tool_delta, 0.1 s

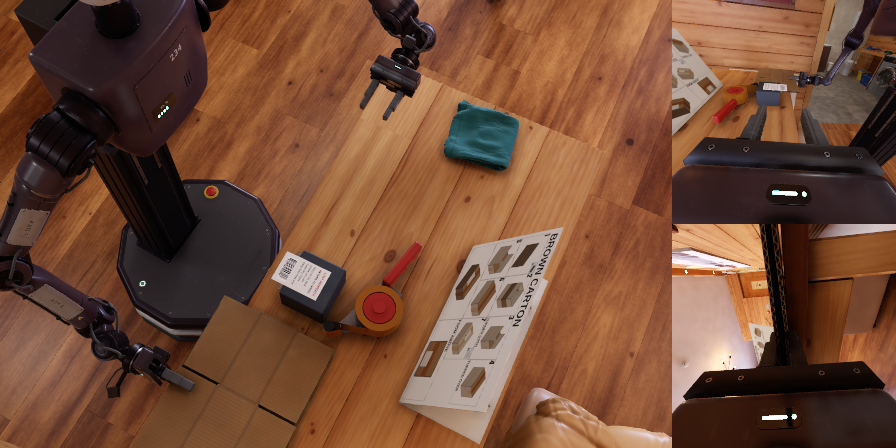R -320 1617 353, 89 0 -45, 0 100 0, 13. L 95 1416 949, -50 15 -85, -86 0 51, 49. Base. Camera 1624, 0 91 42, 100 0 0

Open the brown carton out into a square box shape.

R500501500500500500497 L500500500500500500500 B500500500
